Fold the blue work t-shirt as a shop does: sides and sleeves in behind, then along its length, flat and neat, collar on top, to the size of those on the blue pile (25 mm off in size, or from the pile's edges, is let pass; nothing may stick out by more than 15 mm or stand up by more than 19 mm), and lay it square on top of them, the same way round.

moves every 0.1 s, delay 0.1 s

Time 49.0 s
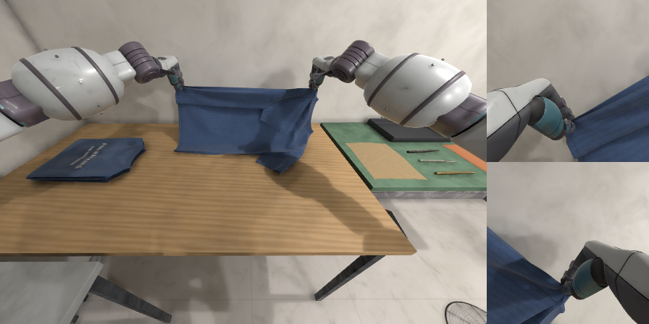C540 R579546445510581557493443582000t520547654i531562655m506561655e634545296 L427548445499582557500557418000t523454653i530436655m506440653e364535296 E500540

R500498511 L500497511
R500498512 L501498512
R501498512 L500498512
R500497511 L500498511
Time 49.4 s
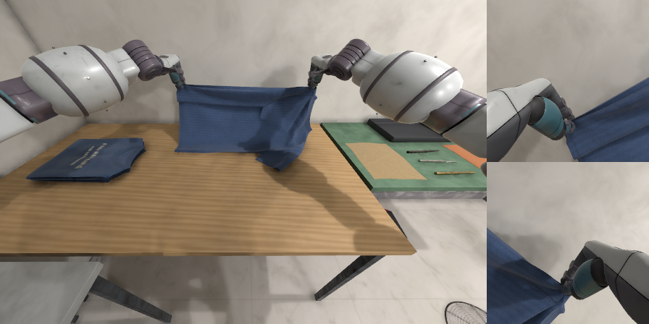C540 R579546450510581557493443582000t520547654i531562655m506561655e631544299 L427547450499582557500557418000t523454653i530436655m506440653e367535299 E500540

R499497511 L500497511
R500497511 L499497511
R500498511 L500497512
R500499511 L500498511
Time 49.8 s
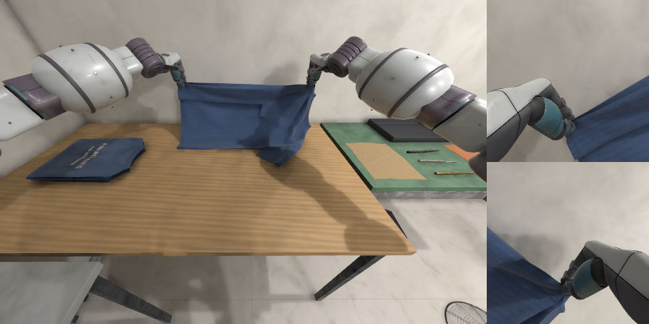C540 R579545455510581557493443582000t520547654i531562655m506561655e628543302 L427546455499582557500557418000t523454653i530436655m506440653e371534302 E500540

R501499509 L500498509
R501499506 L500498506
R500498503 Le501496500
L500499500
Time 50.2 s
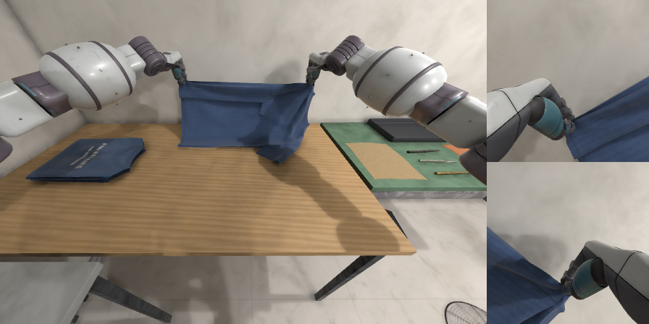C540 R579544458510581557493443582000t520547654i531562655m506561655e625543305 L427546458499582557500557418000t523454653i530436655m506440653e374534304 E500540

hold
hold
hold
hold
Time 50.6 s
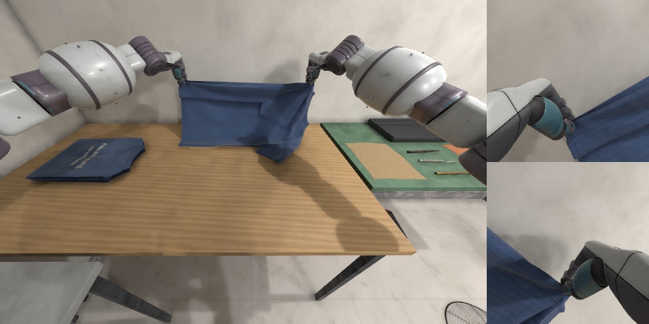C540 R579544458510581557493443582000t520547654i531562655m506561655e624543305 L427545458499582557500557418000t523454653i530436655m506440653e374533305 E500540

hold
hold
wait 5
R500501497 L500500497
R500501494 L500501494
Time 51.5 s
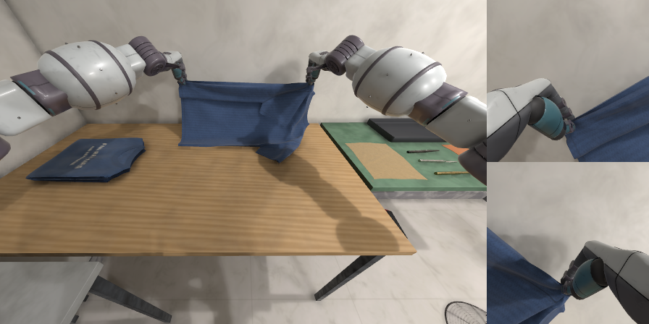C540 R579544458510581557493443582000t520547654i531562655m506561655e624543305 L427545458499582557500557418000t523454653i530436655m506440653e374533305 E500540

R500501491e507499495 L499502491
R500502488e510500492 L499502488
R500504485501500500500e512503490 L500503485501500499500
R501505484 L500505484
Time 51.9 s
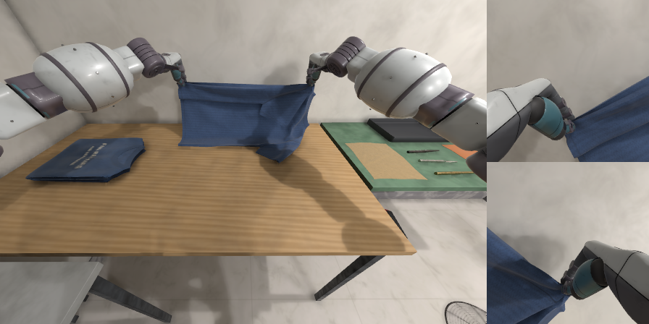C540 R578545454510581558493443582000t520547654i531562655m506561655e627543302 L427546454499582557500557418000t523454653i530436655m506440653e371534302 E500540

R501505484 L500506484
R501506484t502520494 L499507484
R499507484500499500500t502518494 L500506484501501500500
R500508484501499500500 L499506484
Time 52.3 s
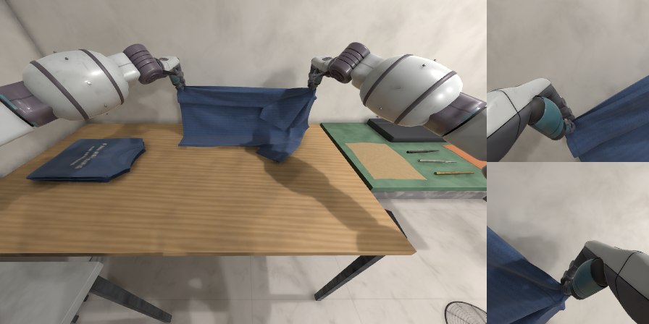C540 R579547447510581558493442581000t520547654i531562655m506561655e633545298 L427549447500581558500558419000t523454653i530436655m506440653e366537298 E500540

R500508484501500500500t503521492i498488495 L500508484
R501509485t502518494i499490496 L500510485500500500500
R500510486500500500500 L500511486e491503491
R500511486501500500500e510504489 L500511486501500500500e491503491
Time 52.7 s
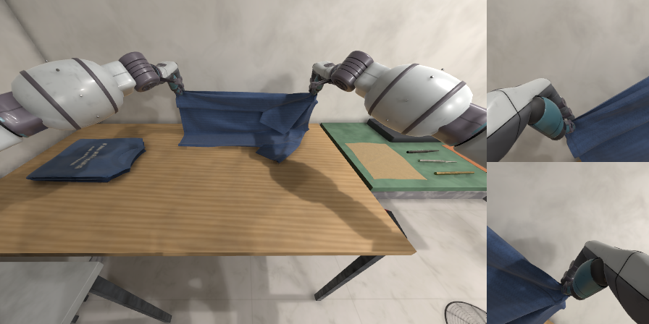C540 R579551441510580559493441580000t520546654i530561654m506561655e637549293 L427552441500580559500559420000t523454653i530436655m506440653e361540293 E500540

R500511486 L500511486
R500511486501499500500 L500511487501500500500
R500512487 L499512487
R500513488501500500500t502521493i498490496 L500513488501500500500
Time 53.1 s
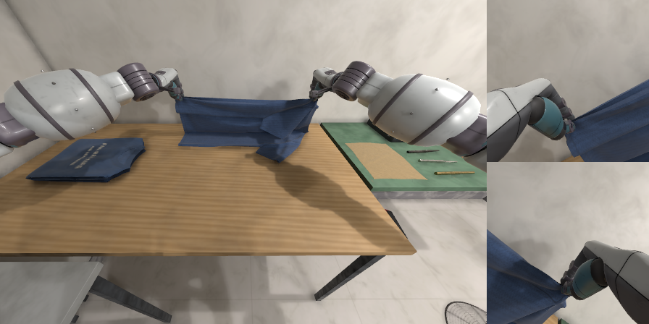C540 R579556435510579561493440579000t521546654i531561654m506561655e641551288 L427557435500579561500561421000t523454653i530436655m506440653e357542289 E500540

R500513488501500500500t502519494i498491497 L500513488
R501513488501500500500 L499513488501500500500
R500513488501500500500 L500513488
R500514488501500500500 L501514488501500500500
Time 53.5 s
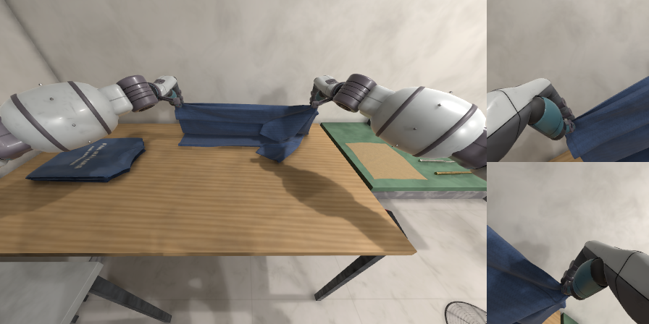C540 R579561429510578562493438578000t520547654i530562655m506561655e644554284 L427562429500578562500562422000t523454653i530436655m506440653e354546285 E500540

R501514489501500500500 L500513489502500500500e494504492
R500513489501499500500e507504490 L499514488e494505491
R500513488501499500500e507503490 L499513488501500500500e495507491
R500513487502500500500e506505489 L500513488501500500500e494508491
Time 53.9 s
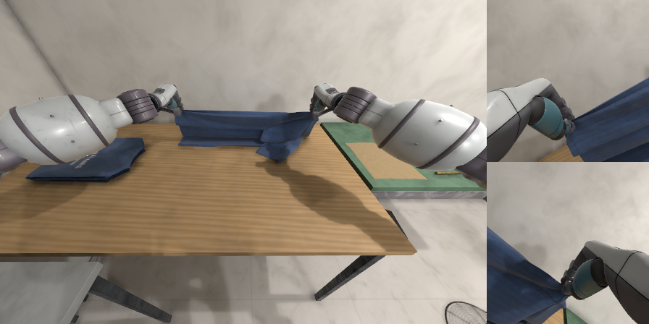C540 R579567424509577564492437577000t520547654i530562655m506561655e647557279 L427568424500577564500564423000t523454653i530436655m506440653e352548281 E500540

R500514487 L500513488502500500500e495506492
R500514488501500500500 L500513488e494508490
R500513488501500500500 L500513488501501500500e495508491
R500513488501500500500 L500513488501500500500e495506491
